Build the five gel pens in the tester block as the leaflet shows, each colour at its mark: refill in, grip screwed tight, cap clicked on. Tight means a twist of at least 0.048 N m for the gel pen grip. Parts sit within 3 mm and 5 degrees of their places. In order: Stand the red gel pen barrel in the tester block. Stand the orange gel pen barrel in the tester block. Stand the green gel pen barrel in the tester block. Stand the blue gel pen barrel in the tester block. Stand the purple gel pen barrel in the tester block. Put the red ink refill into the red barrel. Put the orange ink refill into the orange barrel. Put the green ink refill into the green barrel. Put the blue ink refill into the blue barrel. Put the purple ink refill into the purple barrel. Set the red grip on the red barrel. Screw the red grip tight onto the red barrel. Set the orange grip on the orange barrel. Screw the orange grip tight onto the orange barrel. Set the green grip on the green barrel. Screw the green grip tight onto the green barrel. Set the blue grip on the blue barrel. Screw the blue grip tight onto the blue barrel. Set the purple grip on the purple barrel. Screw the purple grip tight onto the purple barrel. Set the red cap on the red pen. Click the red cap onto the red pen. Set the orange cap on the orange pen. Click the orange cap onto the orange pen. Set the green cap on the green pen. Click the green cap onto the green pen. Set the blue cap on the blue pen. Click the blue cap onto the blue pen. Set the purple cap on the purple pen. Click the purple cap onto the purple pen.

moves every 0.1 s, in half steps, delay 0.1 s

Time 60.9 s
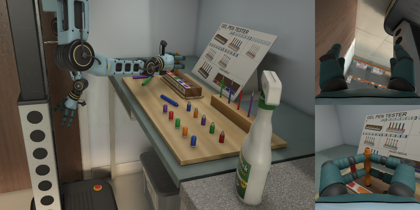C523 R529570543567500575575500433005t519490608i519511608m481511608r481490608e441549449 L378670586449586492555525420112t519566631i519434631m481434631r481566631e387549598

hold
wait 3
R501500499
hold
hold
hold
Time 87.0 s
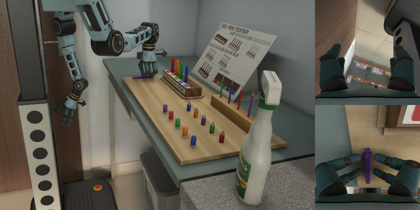C523 R495599558499600500533500406022t519481609i519519609m481519609r481481609e460547491 L378670586449586492555525420112t519566631i519434631m481434631r481566631e387549598

Rt500505500i500495500m500495500r500505500
hold
Rt500505500i500495500m500495500r500505500
Rt500505500i500495500m500495500r500505500
Rt500505500i500495500m500495500r500505500
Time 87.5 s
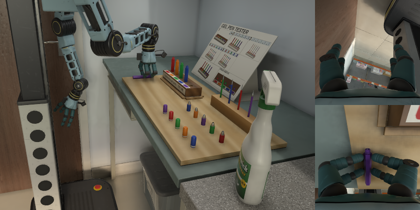C523 R495600558500600500533500406013t519486609i519515609m481514609r481485609e459547490 L377670586449586492555525420112t519566631i519434631m481434631r481566631e387549598

Rt500505500i500495500m500495500r500505500
Rt500502498i500497498m500497498r500502498
Rt500502497i500496496m500496496r500504496
hold
Rm500497497r500503497
Rr500503498
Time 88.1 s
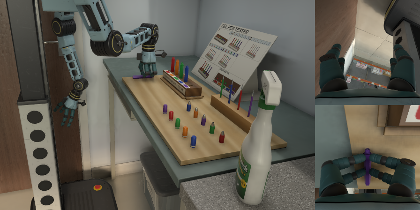C523 R495600558500600500533500406006t519489609i519511608m481511609r481489609e459547490 L378670586449586492555525420112t519566631i519434631m481434631r481566631e388549598

Rt500503499i500496498m500496498r500504498
Rt500503498i500495497m500495497r500505497
hold
Rt500504498i500494496m500494496r500506496
hold
Rt500504497i500493495m500493495r500507495
hold
Rt500505496i500492494m500491494r500508494
hold
Rt500506496i500491493m500490493r500509493
hold
Ri500490492m500490492r500510492
hold
Rt500507495i500489492m500489491r500512491
R499496496
R499492496i500488491m500488490
